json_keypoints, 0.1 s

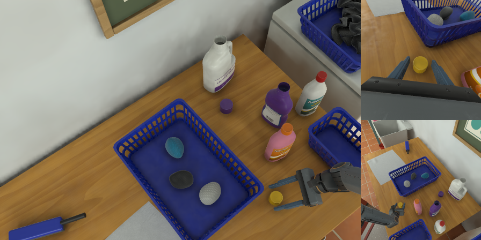R 381 286 29, -21 72 -67, 96 28 1, 74. Camera 3 482 1393, 43 15 -89, 17 -98 -8
{"arm": {"points": [406.0, 199.9, 108.5, 336.1, 272.8, 28.4, 426.7, 299.3, 28.9]}}

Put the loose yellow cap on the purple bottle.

{"arm": {"points": [406.1, 201.5, 105.5, 355.4, 279.9, 25.4, 407.5, 295.1, 25.7]}}
